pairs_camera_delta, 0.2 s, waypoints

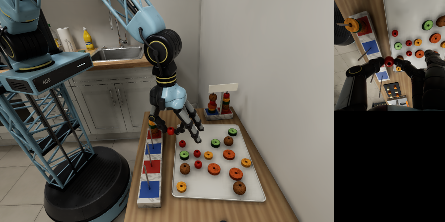R 14 62 609, 8 83 56, 95 10 -29, 23, tips 0 -25 176, 30 99 175, 0 22 178, -30 99 175. Camera 546, -7 -83 -56

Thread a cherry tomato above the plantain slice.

position x=-31 y=-38 z=+28 rotation rx=-0.4 ry=-6.2 rz=-3.3 grip=-15 thumb thumb_x=+0 thumb_y=+7 thumb_z=-2 index index_x=+0 index_y=+0 index_z=+0 middle middle_x=+0 middle_y=-11 middle_z=-3 ring ring_x=+0 ring_y=+0 ring_z=+0
